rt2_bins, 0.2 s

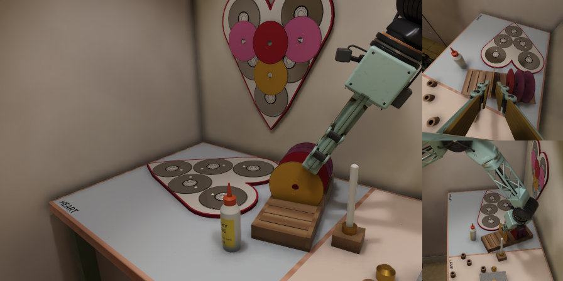R 790 -35 139, -18 47 -86, 96 29 -4, 20. Camera 192 -330 411, 67 67 -32, 69 -72 -6

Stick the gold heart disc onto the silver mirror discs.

0 126 131 120 128 128 128 255
